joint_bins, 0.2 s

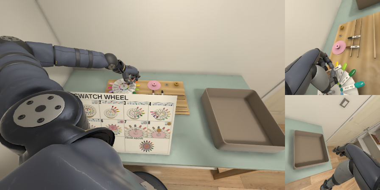R joints 103 52 -70 122 78 -98 67, 475 -183 417, 0 0 -100, 100 0 0, 96, tips 15 -12 123, 21 106 124, 4 106 125, -13 107 122, -28 104 102. L joints 80 90 -108 107 70 -27 17, 459 452 98, 1 0 -100, -98 18 -1, 0, tips 18 -35 106, 19 -55 108, 7 -43 70, -10 -41 62, -21 -39 57. Torso joints 720. Base. Head 43 51. Camera 106 51 645, 46 42 -78, 68 -74 0

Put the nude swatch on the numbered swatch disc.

128 128 128 128 128 128 128 255 128 128 128 128 128 128 128 128 128 128 128 128 128 128 128 124 142 132 117 141 132 121 0 128 128 128 128 128 128 128 128 128 128 128 128 128 128 128 128 128 128 128 128 128
